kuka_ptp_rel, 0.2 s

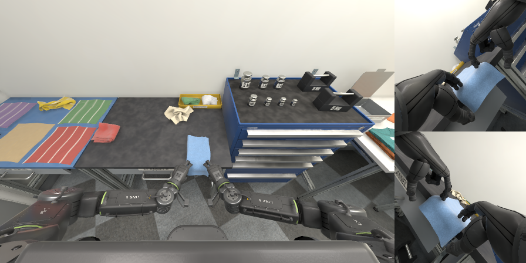R joints 23 42 -84 112 -46 -52 93, 401 -56 808, 47 19 -86, 80 32 51, 58, tips 12 4 105, 20 74 105, 5 75 105, -8 33 55, -18 33 50. L joints 32 41 -96 112 -45 -58 99, 401 48 806, 47 -18 -86, -80 32 -51, 57, tips 13 -4 105, 20 -74 105, 5 -75 105, -8 -34 55, -18 -33 50. Torso joints 782. Base. Head 0 50. Camera 129 0 1448, 64 0 -77, 0 -100 0

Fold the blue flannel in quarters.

R: PTP_REL {A1 0.80, A2 -0.22, A3 -0.11, A4 0.15, A5 3.81, A6 -0.12, A7 -2.16}
L: PTP_REL {A1 0.66, A2 -0.05, A3 0.12, A4 0.33, A5 3.62, A6 0.20, A7 -1.94}
L: GRIP(57.8)
